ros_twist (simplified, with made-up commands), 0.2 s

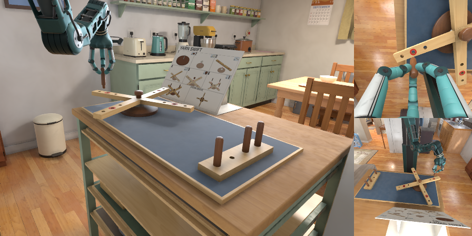R 377 345 165, 0 0 -100, -41 -91 0, 12, tips 0 -12 151, 13 7 152, -13 8 151. Base. Camera -2 -661 332, 58 74 -34, 79 -61 4

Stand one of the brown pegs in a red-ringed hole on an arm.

twist: {linear: {x: 0.048, y: 0.003, z: -0.037}, angular: {x: 0.00, y: 0.00, z: 0.00}}
gripper: {position: 0.016}
thumb: {thumb_x: 0.000, thumb_y: 0.000, thumb_z: 0.000}
index: {index_x: 0.000, index_y: 0.000, index_z: 0.000}
middle: {middle_x: 0.000, middle_y: 0.000, middle_z: 0.000}
cmd_vel: {linear: {x: 0.000, y: 0.000}, angular: {z: 0.00}}
